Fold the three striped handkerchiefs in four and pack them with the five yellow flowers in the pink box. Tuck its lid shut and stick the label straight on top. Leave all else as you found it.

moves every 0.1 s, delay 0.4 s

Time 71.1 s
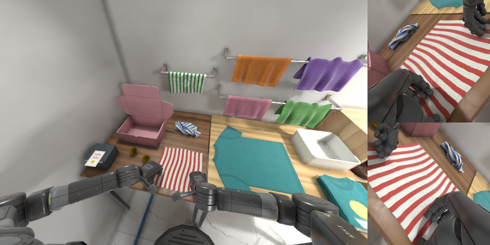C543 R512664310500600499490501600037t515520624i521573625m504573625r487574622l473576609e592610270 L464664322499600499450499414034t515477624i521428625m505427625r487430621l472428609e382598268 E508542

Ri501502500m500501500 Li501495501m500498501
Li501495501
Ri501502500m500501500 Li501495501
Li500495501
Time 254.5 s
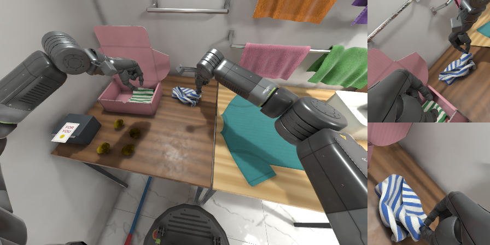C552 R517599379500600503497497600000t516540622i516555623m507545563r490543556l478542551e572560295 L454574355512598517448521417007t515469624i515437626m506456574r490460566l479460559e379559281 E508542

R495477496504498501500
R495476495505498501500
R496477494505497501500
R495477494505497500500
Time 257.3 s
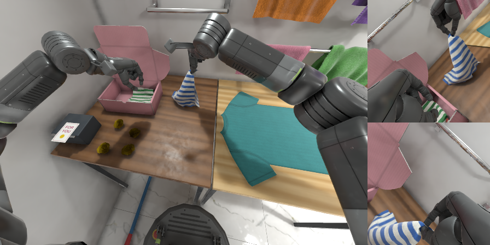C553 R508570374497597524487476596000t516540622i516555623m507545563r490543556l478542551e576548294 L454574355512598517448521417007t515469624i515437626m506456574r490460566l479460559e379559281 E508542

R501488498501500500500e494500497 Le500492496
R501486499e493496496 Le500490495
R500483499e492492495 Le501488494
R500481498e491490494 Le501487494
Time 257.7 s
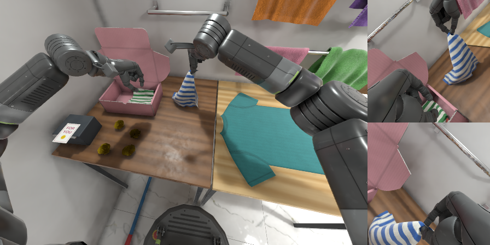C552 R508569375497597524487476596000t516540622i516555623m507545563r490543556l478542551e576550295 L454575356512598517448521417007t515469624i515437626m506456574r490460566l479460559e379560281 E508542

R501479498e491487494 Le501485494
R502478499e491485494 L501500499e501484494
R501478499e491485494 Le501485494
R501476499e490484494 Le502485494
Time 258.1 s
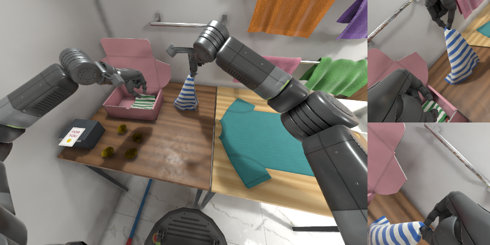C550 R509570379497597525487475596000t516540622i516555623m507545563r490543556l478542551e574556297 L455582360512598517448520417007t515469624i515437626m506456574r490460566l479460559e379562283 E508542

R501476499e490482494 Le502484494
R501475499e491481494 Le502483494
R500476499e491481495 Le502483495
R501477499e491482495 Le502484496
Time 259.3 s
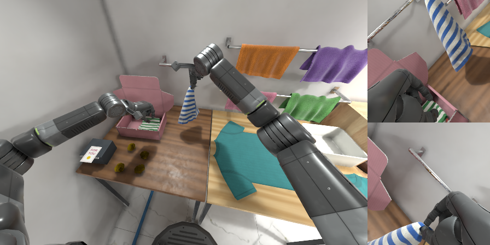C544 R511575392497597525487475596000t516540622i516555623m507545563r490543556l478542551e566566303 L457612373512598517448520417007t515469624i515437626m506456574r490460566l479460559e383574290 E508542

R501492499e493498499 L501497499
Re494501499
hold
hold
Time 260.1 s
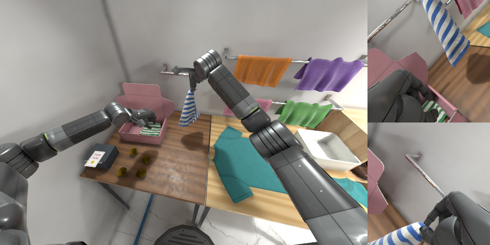C544 R511576394497597525487475596000t516540622i516555623m507545563r490543556l478542551e563569304 L458620375512598517448520417007t515469624i515437626m506456574r490460566l479460559e384575290 E508542

hold
hold
hold
hold
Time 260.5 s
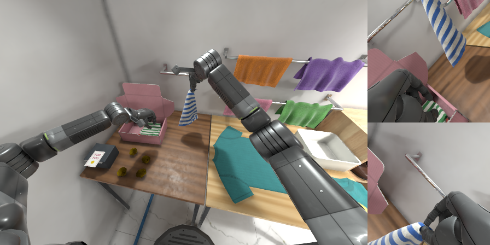C544 R511576394497597525487475596000t516540622i516555623m507545563r490543556l478542551e563569304 L458620375512598517448520417007t515469624i515437626m506456574r490460566l479460559e384575290 E508542

hold
hold
hold
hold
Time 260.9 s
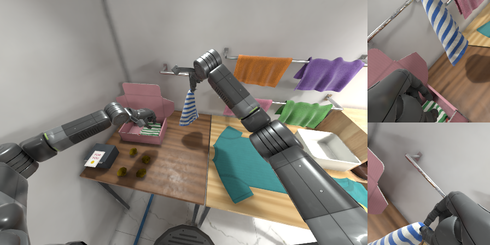C544 R511576394497597525487475596000t516540622i516555623m507545563r490543556l478542551e563569304 L458620375512598517448521417007t515469624i515437626m506456574r490460566l479460559e384575290 E508542

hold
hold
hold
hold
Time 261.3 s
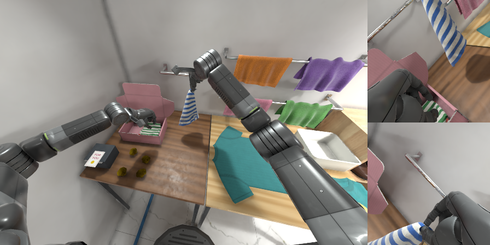C544 R511576394497597525487475596000t516540622i516555623m507545563r490543556l478542551e563569304 L458620375512598517448521417007t515469624i515437626m506456574r490460566l479460559e384575290 E508542

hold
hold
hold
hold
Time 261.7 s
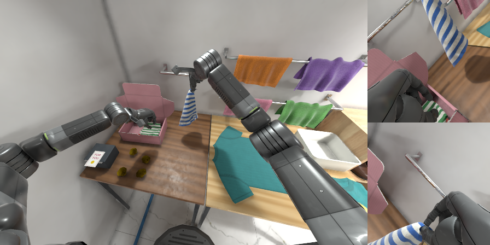C544 R511576394497597525487475596000t516540622i516555623m507545563r490543556l478542551e563569304 L458620375512598517448521417007t515469624i515437626m506456574r490460566l479460559e384575290 E508542

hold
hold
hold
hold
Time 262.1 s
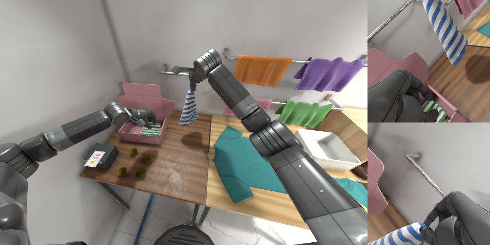C544 R511576394497597525487475596000t516540622i516555623m507545563r490543556l478542551e563569304 L458620375512598517448521417007t515469624i515437626m506456574r490460566l479460559e384575290 E508542

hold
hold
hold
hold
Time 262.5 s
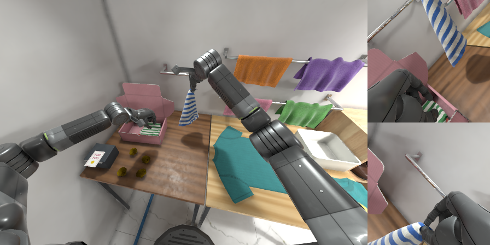C544 R511576394497597525487475596000t516540622i516555623m507545563r490543556l478542551e563569304 L458620375512598517448521417007t515469624i515437626m506456574r490460566l479460559e384575290 E508542

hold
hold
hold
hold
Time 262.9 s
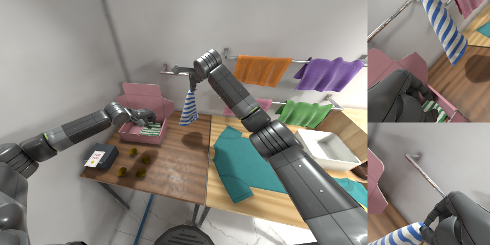C544 R511576394497597525487475596000t516540622i516555623m507545563r490543556l478542551e563569304 L458620375512598517448521417007t515469624i515437626m506456574r490460566l479460559e384575290 E508542

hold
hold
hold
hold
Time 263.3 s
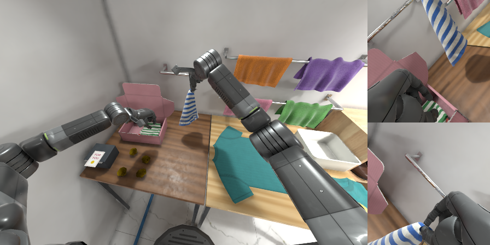C544 R511576394497597525487475596000t516540622i516555623m507545563r490543556l478542551e563569304 L458620375512598517448521417007t515469624i515437626m506456574r490460566l479460559e384575290 E508542

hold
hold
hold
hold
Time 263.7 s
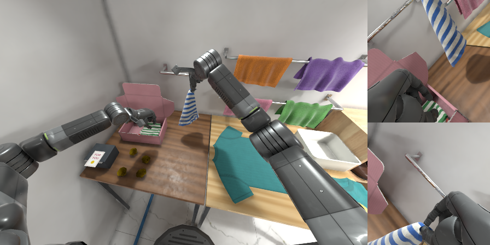C544 R511576394497597525487475596000t516540622i516555623m507545563r490543556l478542551e563569304 L458620375512598517448521417007t515469624i515437626m506456574r490460566l479460559e384575290 E508542

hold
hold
R503498496499503501500 L502498496500498498500t500503500i500498499
R505498493499506501500 L503498492499497496500t500509500i500492499
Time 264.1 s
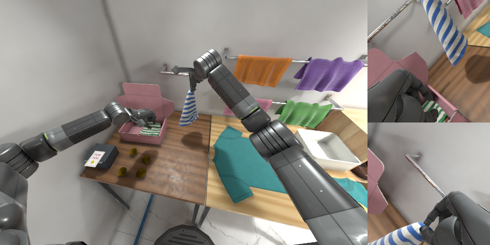C544 R511576394497597525487475596000t516540622i516555623m507545563r490543556l478542551e563569304 L458620375512598517448521417007t515469624i515437626m506456574r490460566l479460559e384575290 E508542

R507498489499510501500 L505498488498495493500t500511500i500489500
R507498486498513500500 L507498486498493491500
R508498485498516501500 L509499484497492490500
R508498484498517501500 L510498483497492490500
R509498484497517501500 L510499483497492489500
R509498485497517501500e498494502 L510499483497491489500
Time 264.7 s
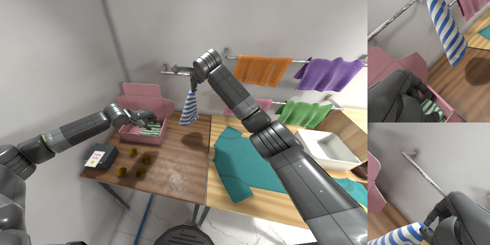C544 R513576392498597524495476597000t516540622i516555623m507545563r490543556l478542551e563570303 L458620372516597516452522415018t515476624i516430625m506456574r490460566l479460559e383576289 E508542

R509498485497517501500e500490502 L510499484497491489500
R509498485498517500500e499491502 L510499484497491489500
R509497485497517501500e495493501 L511499485497492489500
R508498486497517501500e495493501 L511500484497492489500
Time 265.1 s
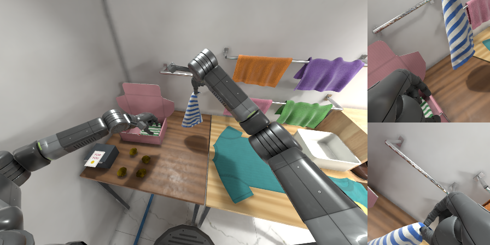C544 R516576386502598521517479596000t516540622i516555623m507545563r490543556l478542551e562570304 L462620366528595515465524410024t515480624i516426625m506456574r490460566l479460559e381578285 E508542

R508497486497517501500e497487502 L511499485497492489500
R508499486497517500500e499485502 L511500485497491489500
R508498487497517501500e498485502 L512499486497491489500
R508498488497517501500e498485501 L513500485497492489500
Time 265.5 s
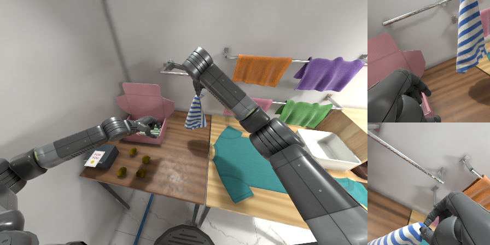C544 R519575380505598517539483591000t516540622i516555623m507545563r490543556l478542551e562567304 L466619361540590515480524405024t515480624i516426625m506456574r490460566l479460559e380580281 E508542

R507498488498516501500e497483502 L513500486497492489500
R506498488498516501500e504468501 L512500487497492489500
R506499488498517501500e505460500 L513500487498492489500
R508498489498518501500e503460498 L513500487500492489500
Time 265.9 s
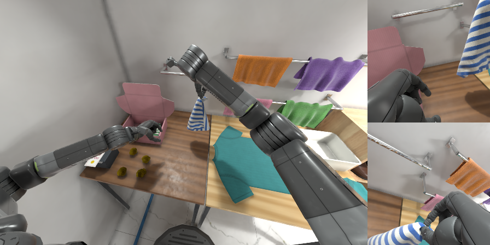C544 R522575375507599512559487580000t516540622i516555623m507545563r490543556l478542551e562562305 L471619355552584517495522403024t515480624i516426625m506456574r490460566l479460559e380585278 E508542

R507499488499517502500e499465498 L514501487502492490500e505513493
R507498489499517502500e498469497 L514502488502492490500e511527486
R507498489499517502500e496472496 L515502488502492490500e515533483
R507498489499517502500e493474496 L515504487502492489500
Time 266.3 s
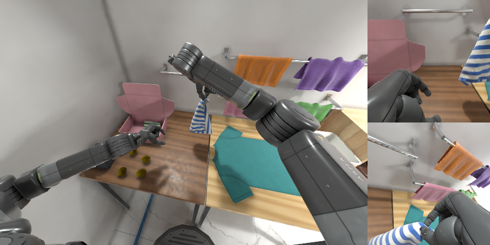C544 R524575371508599508576489564000t516540622i516555623m507545563r490543556l478542551e563552305 L476619350562576520509518402024t515480624i516426625m506456574r490460566l479460559e381591275 E508542

R506498489500517502500e494477495 L515502488503492490500
R506499489500517502500e493482496 L515504488502492490500
R506498490500517501500e490483496 L515504488502492490500
R506498490499517501500e490484495 L515505488502492490500
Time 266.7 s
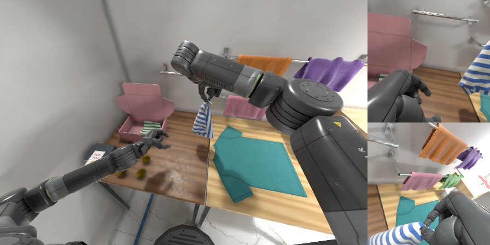C544 R527575367507600505589492545000t516540622i516555623m507545563r490543556l478542551e562539304 L481620346570566528523517404024t515480624i516426625m506456574r490460566l479460559e385601269 E508542

R506498490499517502500e490485496 L515506488502492490500
R506499490500517502500e492487496 L516506489502491490500
R506499491500517502500e491488496 L517506489502491490500
R505499491500517502500e490489496 L517506489502492490500
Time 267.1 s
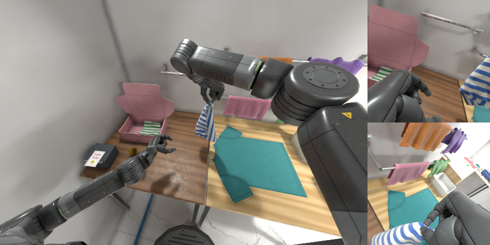C543 R529575363506600504597494523000t516540622i516555623m507545563r490543556l478542551e560531303 L487621342575555538535516408024t515480624i516426625m506456574r490460566l479460559e393613262 E508542

R505498491499517502500e490490496 L517507489503492490500
R505498491499517501500e491492496 L517507490503492490500
R505499491499517501500e491493497 L518508490502492489500
R505499492500517502500e492493497 L519508491502492489500
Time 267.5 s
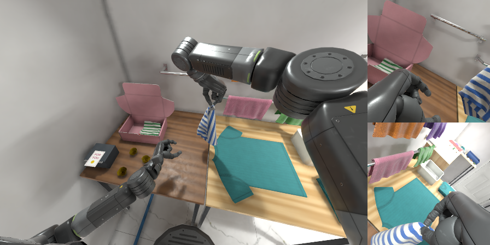C543 R530575360504600502600496499000t516540622i516555623m507545563r490543556l478542551e557526301 L493623338576543548548512413024t515480624i516426625m506456574r490460566l479460559e404623251 E508542

R505499493500516502500e492493497 L518508491502492490500
R504499493500515502500e493494497 L517507492502493491500
R503499495500512501500e495496497 L514505494502495493500
R503499496500509501500e498499500 L510504496501496495500
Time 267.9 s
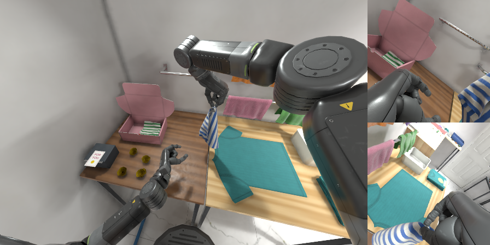C543 R532575356502600501597498476000t516540622i516555623m507545563r490543556l478542551e553522300 L499626335576531557558507419024t515480624i516426625m506456574r490460566l479460559e418631239 E508542

R502500498499505500500e497500499 L505501498501498497500
L502500499
R500499500500500500500
hold
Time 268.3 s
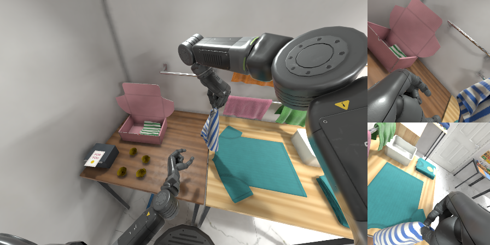C543 R533575354500600501590500457000t516540622i516555623m507545563r490543556l478542551e550520299 L505629333573520565566501425024t515480624i516426625m506456574r490460566l479460559e431633230 E508542

hold
hold
hold
hold
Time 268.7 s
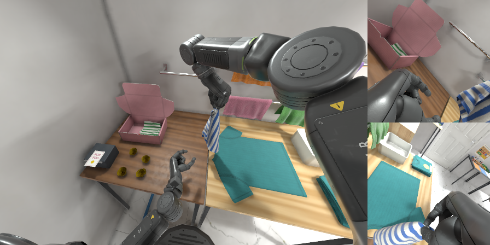C543 R533575354500600500588500453000t516540622i516555623m507545563r490543556l478542551e549520299 L506629332572518567568500426024t515480624i516426625m506456574r490460566l479460559e434633228 E508542

hold
hold
hold
hold
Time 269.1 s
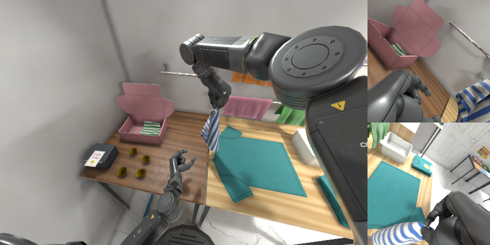C543 R533575354500600501588500453000t516540622i516555623m507545563r490543556l478542551e549520299 L506629332573518567568500426024t515480624i516426625m506456574r490460566l479460559e434633228 E508542

hold
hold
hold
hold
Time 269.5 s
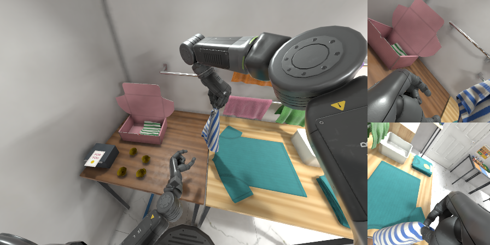C543 R533575354500600500588500453000t516540622i516555623m507545563r490543556l478542551e549520299 L506629332573518567568500426024t515480624i516426625m506456574r490460566l479460559e434633228 E508542

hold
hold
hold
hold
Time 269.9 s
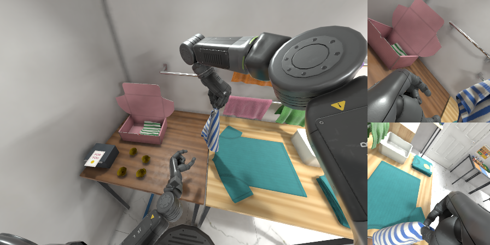C543 R533575354500600500588500453000t516540622i516555623m507545563r490543556l478542551e549520299 L506629332573518567568500426024t515480624i516426625m506456574r490460566l479460559e434633228 E508542

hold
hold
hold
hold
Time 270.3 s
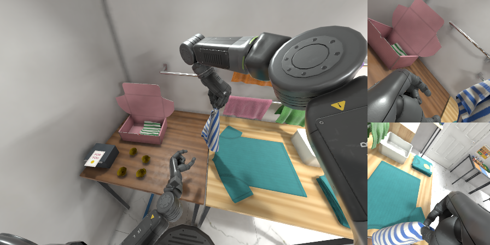C543 R533575354500600500588500453000t516540622i516555623m507545563r490543556l478542551e549520299 L506629332573518567568500426024t515480624i516426625m506456574r490460566l479460559e434633228 E508542

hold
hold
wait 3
L501500500499501497500t500496500i499504500
L502500500498503494500i500504500m500500499r500500499
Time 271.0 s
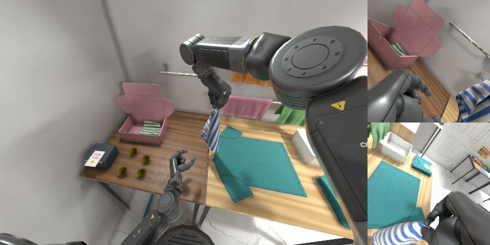C543 R533575354500600500588500453000t516540622i516555623m507545563r490543556l478542551e549520299 L506629332573518567568500426024t515480624i516426625m506456574r490460566l479460559e434633228 E508542

L503501501496505491500t500499500i500502500m499500500r500500501
L504500502495507489500t500498500i500503499r500499500
L504501502495508486500t500494499i500507498m500500499r500500499l500500499
L504501502495508485500t500499500i500501500m501500500r500500499l500501500
L505502502494508485500t500497500i500504500m500500499r500500499
